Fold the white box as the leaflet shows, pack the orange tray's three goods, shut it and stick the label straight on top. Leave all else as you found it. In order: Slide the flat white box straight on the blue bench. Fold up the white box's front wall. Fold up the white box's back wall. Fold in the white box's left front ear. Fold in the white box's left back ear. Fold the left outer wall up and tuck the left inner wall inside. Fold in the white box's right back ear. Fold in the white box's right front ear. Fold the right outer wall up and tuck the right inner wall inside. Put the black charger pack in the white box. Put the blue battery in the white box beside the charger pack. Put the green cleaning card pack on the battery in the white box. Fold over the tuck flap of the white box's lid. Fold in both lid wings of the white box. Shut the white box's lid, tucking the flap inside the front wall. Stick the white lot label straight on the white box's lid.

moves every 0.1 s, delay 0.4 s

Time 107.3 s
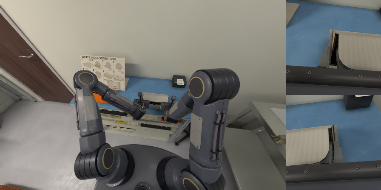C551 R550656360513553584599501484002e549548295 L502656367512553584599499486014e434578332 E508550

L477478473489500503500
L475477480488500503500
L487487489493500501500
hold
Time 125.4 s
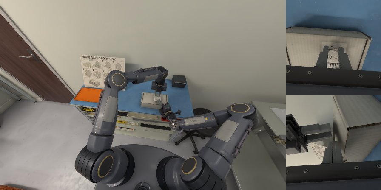C551 R533656362464513592500599487000e615600299 L532657376500600500599500485022e468579333 E508550

hold
R499499499500500500509
hold
hold
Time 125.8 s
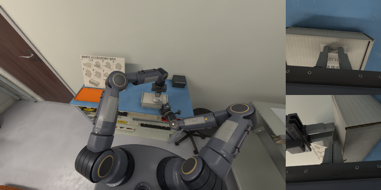C551 R533656362464513592500599487000e615601300 L533660376500600501599500485022e469580334 E508550

hold
hold
hold
hold
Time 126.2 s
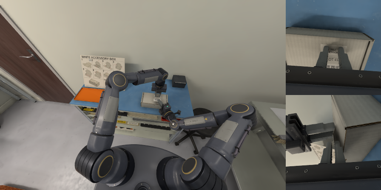C551 R533656362464513592500599486009e615601300 L533660376500600501599500485022e469580334 E508550

R500499498
R503497491
R507495480e508498489
R514492475499500500500e514490480 L498502497
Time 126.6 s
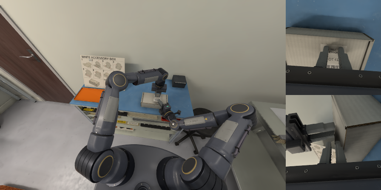C551 R533656362464513592500599487009e615601300 L533660376500600501599500485022e469580334 E508550

R521489479496500500500e516477471 L498496494
R528485485492500501500 L497493487
R535481486486500502500 L496493481e490491498
R540479489481500503500 L496499482
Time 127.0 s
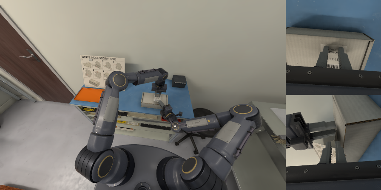C551 R535655357464513592500599486009e617600297 L533660376500600501599500485022e469580334 E508550

R543478493478499504500 L497506490
R540481497479500503500 L499508497
R525490498486500501500e489474466
Re495491490 L499500499
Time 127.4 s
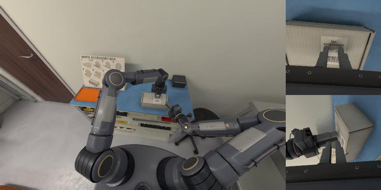C551 R548649350463526589498596471009e622583281 L532658370500600500599500485022e467577333 E508550

L499496496
R499499499 L498493490
L497493483
L496498480
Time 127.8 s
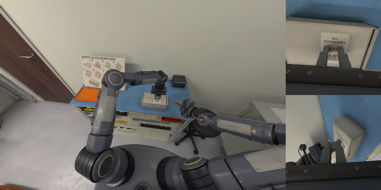C551 R562642349462545581495586449009e617562257 L532660369500600501599500485022e466577334 E508550

L497505487
L498509495
hold
hold
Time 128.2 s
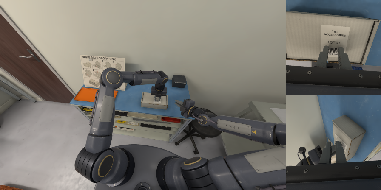C551 R562642349461545581495586449009e617561256 L531658364500600500599500485022e464574332 E508550

L499500500
L499499500
hold
L499498499
hold
